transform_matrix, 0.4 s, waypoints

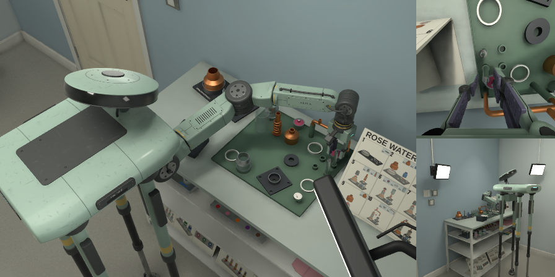R 770 -346 99, 0 0 -100, 0 100 0, 31. Base. Camera -257 -909 1442, 41 53 -75, 74 -67 -7
matrix: -1.000 0.001 0.002 0.770 0.001 1.000 0.000 -0.346 -0.002 0.000 -1.000 0.099; gripper: 0.031
base: 0.000 0.000 0.000

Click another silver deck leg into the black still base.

matrix: -1.000 0.002 0.001 0.770 0.002 1.000 0.000 -0.346 -0.001 0.000 -1.000 0.091
